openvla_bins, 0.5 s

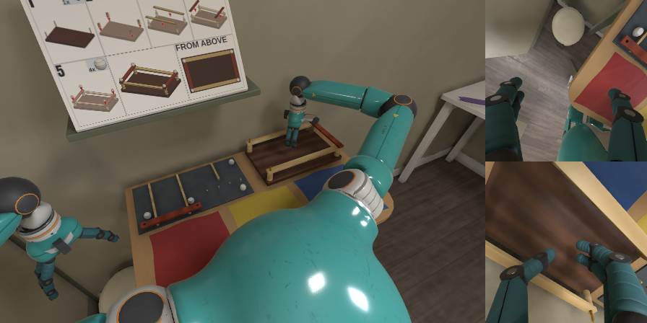R 204 -84 986, 4 72 69, -40 65 -65, 30, tips 0 -24 145, 12 23 147, -12 23 147. L -360 228 551, 3 72 70, 60 -57 56, 126, tips 0 75 145, 12 -74 147, -12 -74 147. Base. Camera 719, -3 -72 -69

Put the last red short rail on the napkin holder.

87 146 120 125 84 85 62 128 128 128 128 128 128 128 128 128 128 128 128 128 128 128 255 128 128 128 128 128 128 128 128 128 128 128 128
